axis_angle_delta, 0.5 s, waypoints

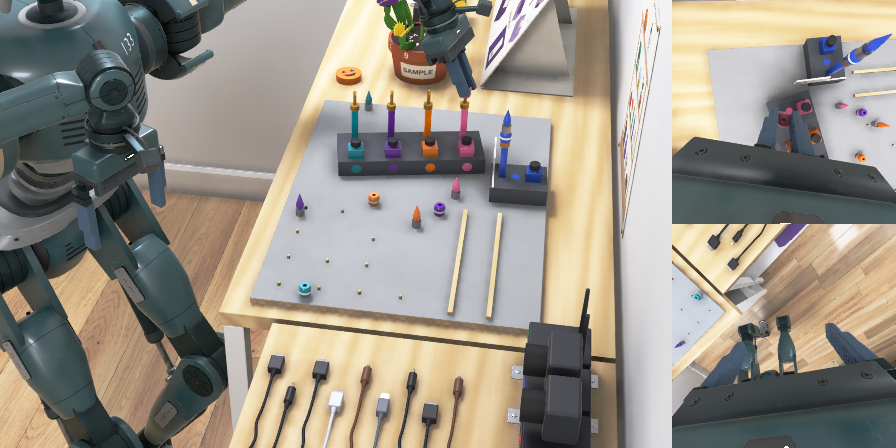R 368 -195 1089, 0 0 -100, 0 -100 0, 110. L 423 591 950, 43 7 -90, 16 -99 0, 17. Base. Camera 1330 -985 1967, -49 64 -59, 80 60 -1

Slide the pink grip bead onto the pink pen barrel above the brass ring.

right position: 0.0 0.0 0.0
left position: 0.0 0.0 -1.0; gripper: 0.0
base: 0.0 0.0 0.0
